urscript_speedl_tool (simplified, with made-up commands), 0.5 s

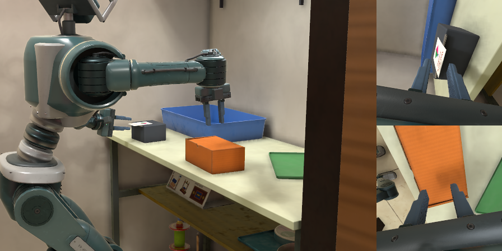R 90 328 1843, 9 100 5, 90 -10 42, 39. L -246 412 2240, 82 16 55, -13 99 -8, 28. Base. Camera 1231, 0 18 98, 100 0 0

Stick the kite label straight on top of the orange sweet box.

right: speedl(in_tool([0.011, 0.079, -0.038, 0.13, 0.00, 0.00]), a=5)
right: rq_move(193)
left: speedl(in_tool([-0.001, 0.001, 0.030, 0.00, 0.00, 0.00]), a=5)
left: rq_move(189)
set_base([0.000, 0.000, 0.000])
